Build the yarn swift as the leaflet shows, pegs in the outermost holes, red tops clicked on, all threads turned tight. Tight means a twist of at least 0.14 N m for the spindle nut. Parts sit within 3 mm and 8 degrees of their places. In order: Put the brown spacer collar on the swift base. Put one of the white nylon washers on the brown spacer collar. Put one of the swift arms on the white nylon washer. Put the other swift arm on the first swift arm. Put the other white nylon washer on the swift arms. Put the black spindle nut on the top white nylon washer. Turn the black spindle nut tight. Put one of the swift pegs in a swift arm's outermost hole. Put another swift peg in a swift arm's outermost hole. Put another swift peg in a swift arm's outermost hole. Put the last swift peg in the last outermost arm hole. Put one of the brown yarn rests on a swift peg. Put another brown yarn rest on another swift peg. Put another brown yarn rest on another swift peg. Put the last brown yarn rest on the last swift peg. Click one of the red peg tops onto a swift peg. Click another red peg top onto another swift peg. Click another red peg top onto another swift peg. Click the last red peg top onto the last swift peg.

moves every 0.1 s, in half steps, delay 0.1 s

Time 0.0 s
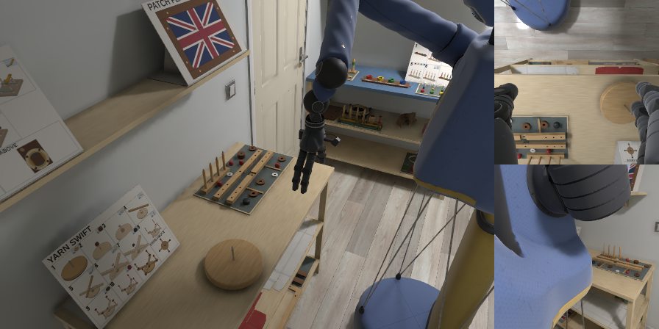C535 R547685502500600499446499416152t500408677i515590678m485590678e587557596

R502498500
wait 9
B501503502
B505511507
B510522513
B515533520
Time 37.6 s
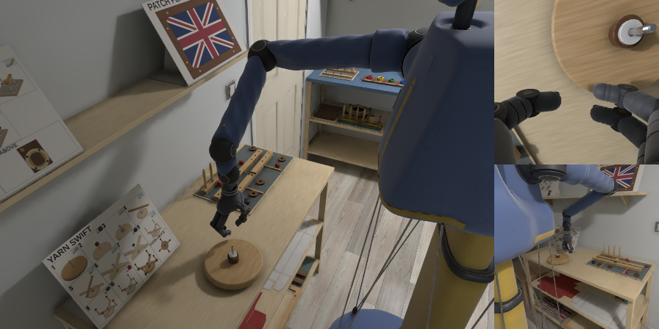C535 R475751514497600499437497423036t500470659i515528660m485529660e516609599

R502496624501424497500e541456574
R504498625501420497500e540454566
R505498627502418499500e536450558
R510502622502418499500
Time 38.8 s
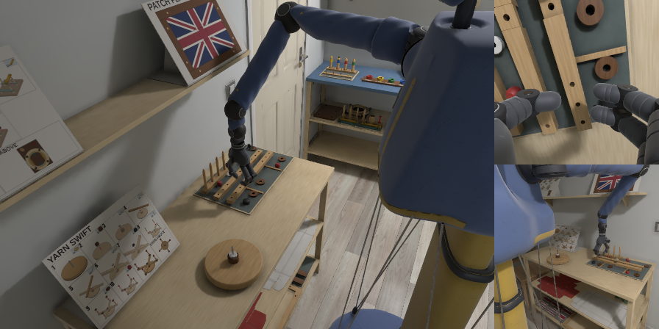C535 R483754589500600499577500436036t500470659i515528660m485529660e548591638

R539512568502472499500
R524504540500482500500
R514502518502492499500
R507498506
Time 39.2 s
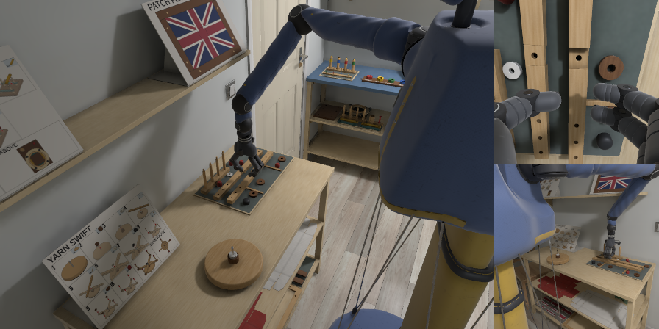C535 R489757602500600499588500452036t500470659i515528660m485529660e556594644

hold
R504498498500500500500
hold
R502498499
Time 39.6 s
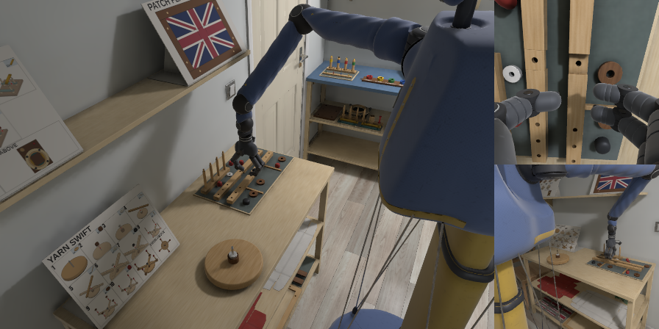C535 R490757603500600500588500452036t500470659i515528660m485529660e556594645

R501508497e500520500
R500528496e503546501
R501544497e508566503
R499542498e513566505
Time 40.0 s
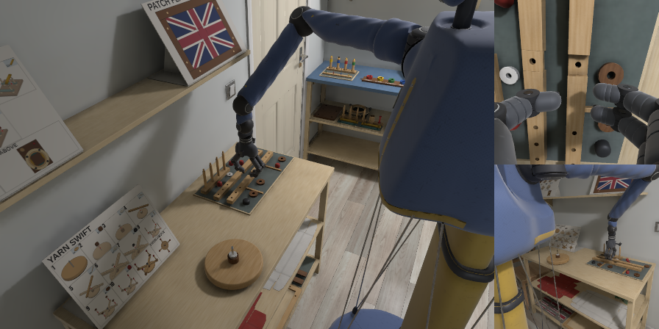C535 R490761603500600500588499452036t500470659i515528660m485529660e557601645

R501536497e518562507
R503522497e512548503
R503512497e510534502
R501506497e513526505
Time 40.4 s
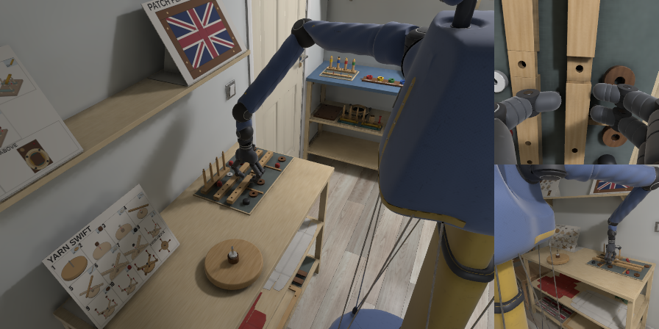C535 R489768603500600500588500452036t500470659i515528660m485529660e559610646

Rt500506500i500495500m500495500e508518503
hold
Ri500495500m500495500
Ri500495500m500501500
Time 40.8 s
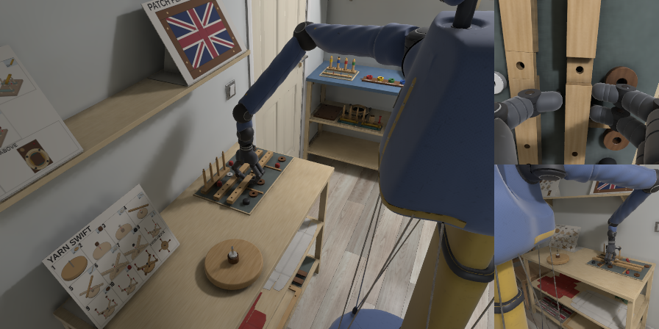C535 R489768603499600500588500452029t500473659i515525660m485525660e561612647

Rt500500499i500498499m500498499
Rt500506496i500493497m500493497
Rt500512493i500489494m500488494
Rt500514493i500488494m500488495
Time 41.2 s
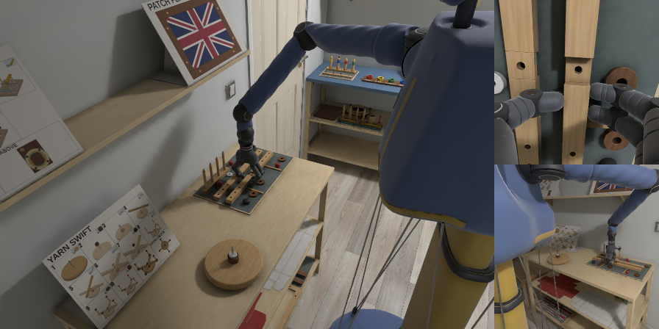C535 R489769603499600500588501452026t500474658i515523660m485523659e561612647

Rt500515494i500487495m500488495
hold
Rm500488495
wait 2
R501490497
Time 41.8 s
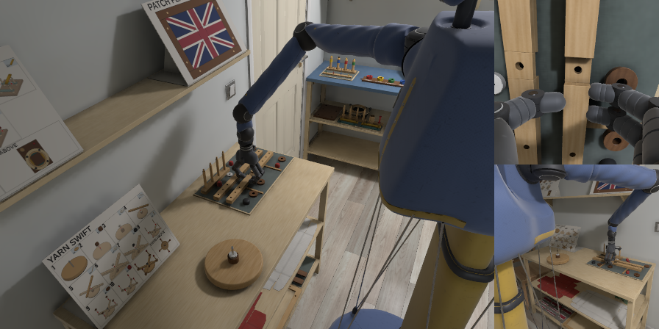C535 R490769603500600500588500452024t500476657i515522660m485522659e561612647

R501482497
R501466497
R501452493
R500446470500498500500
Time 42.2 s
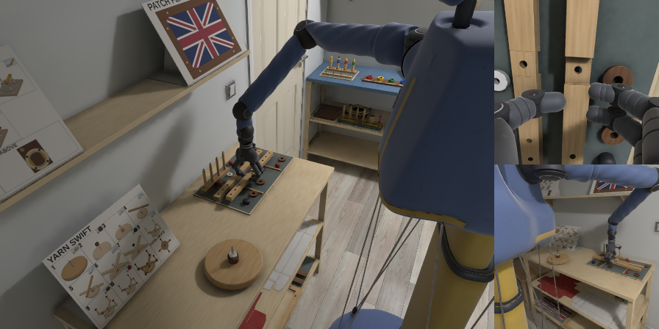C535 R489763603500600500588500452024t500476657i515522660m485522659e562609648

R500448441500496500500
R498456409502492499500
R498466390502486499500i500487493m500487495e447490464
R497474377501482497500e436494454
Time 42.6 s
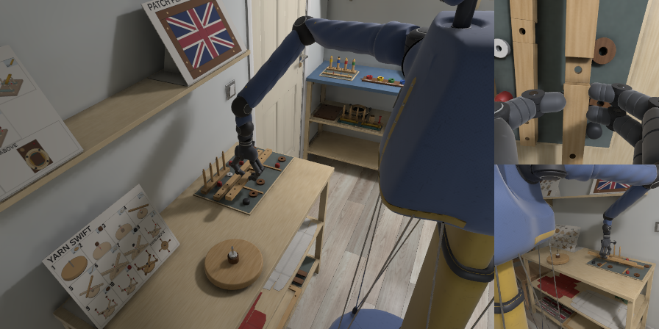C535 R489754583499600500591501459024t500476657i515522660m485522659e556606644

R497474377499482498500e437496451
R497476377500480500500
R499478378500478500500
R501478377499478498500
